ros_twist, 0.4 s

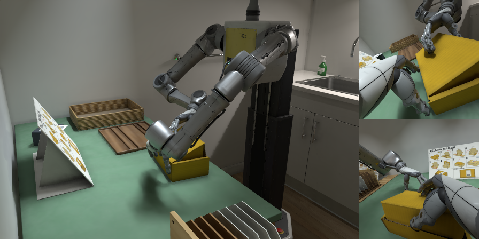R 493 141 919, 22 68 -70, 98 -14 17, 75, tips 11 5 134, 25 96 135, 7 97 135, -9 100 130. L 621 184 865, -27 -14 -95, 6 99 -16, 102, tips 9 10 133, 25 -104 137, 7 -112 135, -12 -113 131. Base. Camera 1070 1127 1396, -46 -83 -33, -88 48 0

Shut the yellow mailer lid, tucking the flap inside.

right_twist: {linear: {x: -0.006, y: -0.002, z: -0.006}, angular: {x: 0.05, y: 0.31, z: 0.00}}
right_gripper: {position: 0.062}
right_thumb: {thumb_x: 0.000, thumb_y: 0.000, thumb_z: 0.000}
right_index: {index_x: 0.000, index_y: 0.000, index_z: 0.000}
right_middle: {middle_x: 0.000, middle_y: 0.000, middle_z: 0.000}
right_ring: {ring_x: -0.002, ring_y: -0.004, ring_z: 0.002}
left_twist: {linear: {x: 0.000, y: 0.000, z: 0.000}, angular: {x: 0.00, y: 0.00, z: 0.00}}
left_gripper: {position: 0.101}
left_thumb: {thumb_x: 0.000, thumb_y: 0.000, thumb_z: 0.000}
left_index: {index_x: 0.000, index_y: 0.000, index_z: 0.000}
left_middle: {middle_x: 0.000, middle_y: 0.000, middle_z: 0.000}
left_ring: {ring_x: 0.000, ring_y: 0.000, ring_z: 0.000}
cmd_vel: {linear: {x: 0.000, y: 0.000}, angular: {z: 0.000}}
